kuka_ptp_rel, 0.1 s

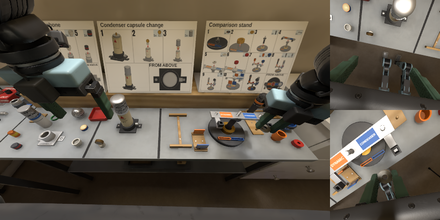R joints 145 69 -101 125 -78 94 -102, 414 -318 168, 0 -1 -100, -38 -92 0, 29. L joints 151 50 -90 124 -62 97 -104, 383 200 262, 0 0 -100, 0 -100 0, 110. Torso joints 328. Base. Head 1 49. Camera 217 2 466, 66 1 -75, 2 -100 0

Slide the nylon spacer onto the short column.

R: PTP_REL {A1 -0.07, A2 -3.69, A3 -1.01, A4 -4.25, A5 0.11, A6 -0.98, A7 -1.82}
R: GRIP(0.0)
L: PTP_REL {A1 0.15, A2 -0.01, A3 0.09, A4 0.08, A5 0.14, A6 0.05, A7 0.13}
